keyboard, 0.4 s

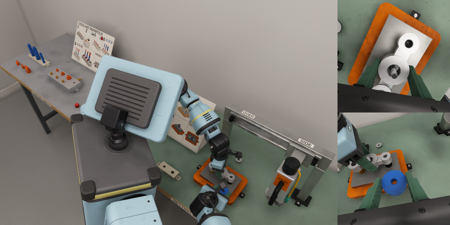R 203 1105 604, 53 59 61, 75 0 -66, 47. L 221 1159 736, 15 99 -8, -43 0 -90, 54. Base. Camera 1248, -2 71 70, 100 3 0

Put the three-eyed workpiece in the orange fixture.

R> x10 L> f10 s1 q1 x10
